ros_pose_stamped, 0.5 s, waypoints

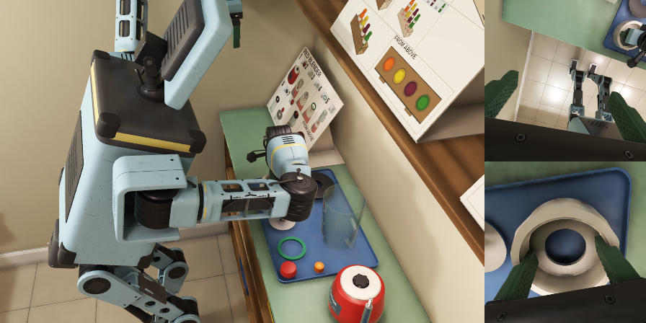R 455 32 821, 1 0 -100, 0 100 0, 71. L 380 288 1252, 0 0 -100, 0 -100 0, 110. Base. Camera 48 -1000 1889, 20 73 -65, 96 -28 -1
right_pose: {position: {x: 0.4551, y: 0.0320, z: 0.8215}, orientation: {x: 0.001, y: 1.000, z: 0.001, w: 0.003}}
right_gripper: {position: 0.0707}
left_pose: {position: {x: 0.3802, y: 0.2884, z: 1.2525}, orientation: {x: 1.000, y: 0.001, z: 0.000, w: 0.000}}
left_gripper: {position: 0.1100}
base: {forward: 0.0000, left: 0.0000, turn_left: 0.000}

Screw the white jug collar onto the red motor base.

right_pose: {position: {x: 0.4552, y: 0.0313, z: 0.8723}, orientation: {x: 0.000, y: 1.000, z: 0.000, w: 0.000}}
right_gripper: {position: 0.0878}
left_pose: {position: {x: 0.3802, y: 0.2882, z: 1.2526}, orientation: {x: 1.000, y: 0.001, z: 0.000, w: 0.000}}
base: {forward: -0.0001, left: -0.0001, turn_left: 0.000}
